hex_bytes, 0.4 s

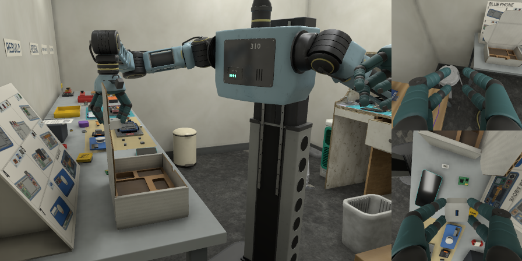R -250 195 866, 0 100 0, -81 0 -59, 36, tips 19 -26 130, 19 26 131, -19 27 131, -19 -27 131. L 307 70 511, -72 58 -39, -48 0 88, 20, tips 19 18 131, 19 -18 131, -19 -18 131, -19 18 131. Base. Camera 1166, 0 26 97, 100 0 0

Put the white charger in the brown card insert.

81A7E97F07FA7FA800D1B8008008008008008008008008008008008007EA7E77EB800800800D348008008008008008008008008008008008008037FD802
